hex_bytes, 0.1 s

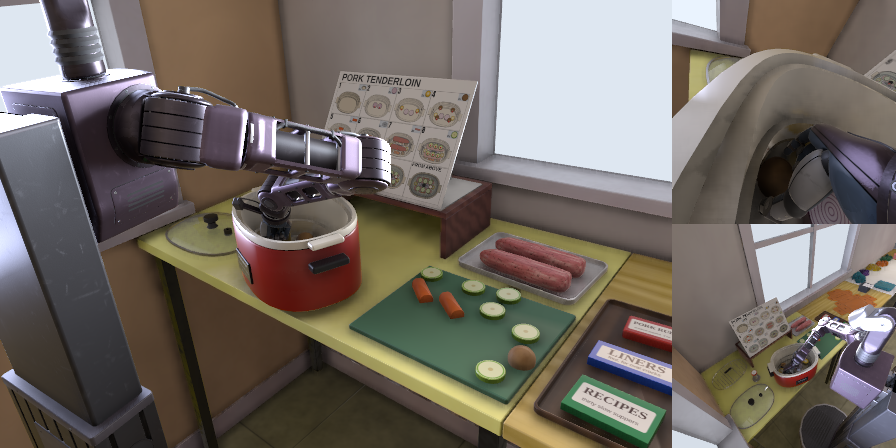R -210 570 1095, -28 96 -8, 5 10 99, 39, tips 13 6 104, 13 77 105, 5 37 62, -9 34 55, -18 34 49. Base. Camera 628, -3 43 90, 100 8 0

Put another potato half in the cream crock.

8008008008008008008838008008008097F280C8008008008007F480A800800800800800800
